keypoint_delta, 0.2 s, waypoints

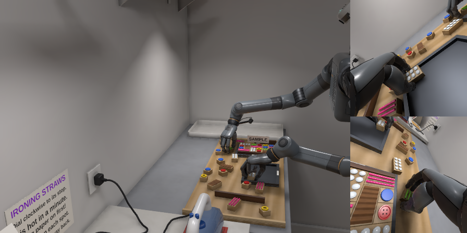R 286 676 1779, 1 100 -1, -66 0 -75, 43, tips 17 17 124, 26 76 125, 6 76 125, -13 41 67. L 326 671 1415, -22 97 9, 92 23 -30, 27, tips 18 -25 123, 25 -69 125, 6 -68 124, -13 -42 56. Base. Camera 709, -1 26 97, 100 3 0

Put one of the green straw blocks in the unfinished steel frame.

R500502500496499497502499504t500500500i500499500m500500500r500500500 L498504497488496504515503495t501491498i500506499m500504499r500500500 B500500500
